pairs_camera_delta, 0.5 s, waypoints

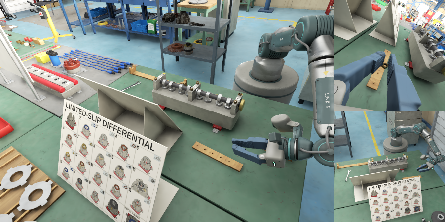R 238 114 667, -77 2 64, 47 -65 59, 12. Base. Camera 633, -7 -76 -64

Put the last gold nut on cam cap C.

position x=-55 y=-94 z=+36 rotation rx=+0.1 ry=+0.1 rz=+0.2 grip=-1 | base forward=+0 left=+0 turn_left=+0.0
